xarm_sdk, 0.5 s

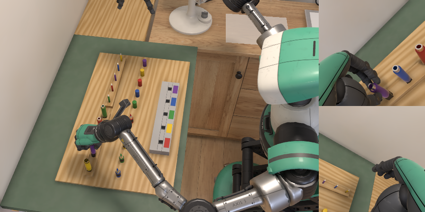R 624 -293 340, 0 1 -100, 99 -13 0, 96, tips 15 -12 123, 21 106 124, 4 106 125, -13 107 122, -28 104 102. L 707 128 93, 8 0 -100, -98 17 -8, 12, tips 15 -30 125, 24 -58 126, 7 -56 126, -10 -40 66, -21 -39 60. Base. Camera 387 698 1121, 9 -59 -80, -99 -15 0
right.set_servo_cartesian([623.8, -292.7, 339.7, -179.9, -0.5, 82.5])
right.set_gripper_position(850)
right.move_thumb(14.9, -12.0, 123.1)
right.move_index(21.1, 105.7, 124.2)
right.move_middle(3.9, 106.3, 125.3)
right.move_ring(-12.6, 106.7, 121.6)
right.move_little(-28.1, 104.4, 102.2)
left.set_servo_cartesian([707.2, 127.5, 92.8, -175.2, 0.8, -99.9])
left.set_gripper_position(104)
left.move_thumb(14.9, -30.3, 124.7)
left.move_index(24.0, -57.7, 125.6)
left.move_middle(6.8, -56.5, 125.9)
left.move_ring(-9.7, -40.4, 65.9)
left.move_little(-20.9, -38.9, 59.7)
base.move(0.0, 0.0, 0.0)

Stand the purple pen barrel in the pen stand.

right.set_servo_cartesian([623.7, -292.8, 339.7, -179.9, -0.5, 82.5])
left.set_servo_cartesian([657.7, 52.8, 131.2, -175.6, 0.6, -99.9])
left.set_gripper_position(0)
left.move_thumb(16.3, -43.7, 121.2)
left.move_index(23.1, -54.1, 123.7)
left.move_middle(6.0, -48.9, 122.4)
left.move_ring(-9.7, -40.4, 62.8)
left.move_little(-20.9, -38.9, 56.7)
